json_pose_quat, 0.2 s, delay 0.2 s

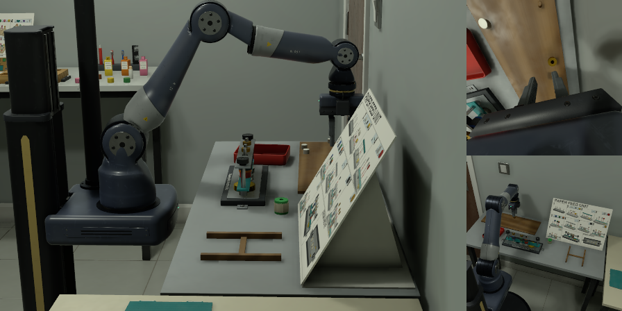R 606 50 74, -1 0 -100, 100 0 -1, 33. Base. Camera 464 -1880 570, -7 96 -27, 100 6 -2
{"arm": {"position": [0.606, 0.050, 0.074], "rotation": [0.001, -0.708, -0.706, 0.003], "gripper": 0.033}, "base": [0.000, 0.000, 0.000]}

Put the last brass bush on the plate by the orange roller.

{"arm": {"position": [0.630, 0.065, 0.065], "rotation": [0.000, -0.708, -0.706, -0.001]}}
